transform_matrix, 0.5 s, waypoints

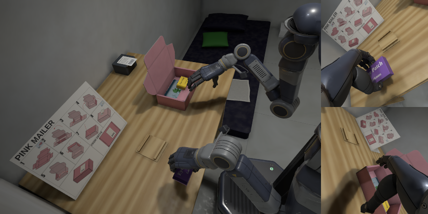R 398 -237 912, 34 0 -94, 82 50 29, 96, tips 15 -20 118, 21 113 119, 4 114 120, -13 114 117, -28 112 97. L 418 172 916, 5 5 -100, -96 26 -4, 51, tips 15 -16 124, 21 -81 125, 4 -82 126, -12 -82 121, -27 -77 109. Base. Camera 352 468 1613, 24 -61 -76, -97 -22 -14
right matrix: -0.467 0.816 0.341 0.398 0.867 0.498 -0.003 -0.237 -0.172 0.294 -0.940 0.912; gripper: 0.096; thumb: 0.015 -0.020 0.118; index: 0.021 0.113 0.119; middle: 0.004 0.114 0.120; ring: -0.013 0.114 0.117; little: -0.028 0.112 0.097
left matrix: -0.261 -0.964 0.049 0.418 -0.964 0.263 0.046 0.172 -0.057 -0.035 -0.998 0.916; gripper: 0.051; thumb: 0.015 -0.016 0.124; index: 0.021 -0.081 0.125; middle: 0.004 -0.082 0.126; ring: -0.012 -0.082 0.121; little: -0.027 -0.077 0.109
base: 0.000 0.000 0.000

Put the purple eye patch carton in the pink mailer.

right matrix: -0.463 0.819 0.339 0.399 0.870 0.492 -0.002 -0.240 -0.169 0.294 -0.941 0.911; thumb: 0.015 -0.021 0.118; index: 0.021 0.113 0.120; middle: 0.003 0.114 0.121
left matrix: -0.261 -0.964 0.049 0.419 -0.963 0.264 0.049 0.169 -0.061 -0.034 -0.998 0.916; gripper: 0.036; thumb: 0.015 -0.033 0.121; index: 0.021 -0.070 0.124; middle: 0.004 -0.077 0.124; ring: -0.013 -0.079 0.122; little: -0.028 -0.077 0.109
base: 0.007 -0.101 -0.102
